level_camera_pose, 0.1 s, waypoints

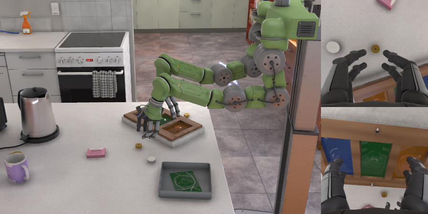R 3 832 1755, -3 100 -2, 75 1 -66, 126, tips 18 -80 143, 18 81 142, -18 81 142, -18 -82 142. L -82 837 1549, -35 94 2, -47 -19 86, 38, tips 18 27 147, 18 -27 147, -18 -27 147, -18 27 147. Base. Camera 918, -1 42 91, 100 1 0
R501708689497600498575501434126t500500500i500500500m500500500r500500500 L479709637465594502453481586038t500500500i500500500m500500500r500500500 B500500500

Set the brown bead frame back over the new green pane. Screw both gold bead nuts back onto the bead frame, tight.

R509708695492600498598507481123t500511504i500488505m500488505r500514505 L480709637465594502454481586038
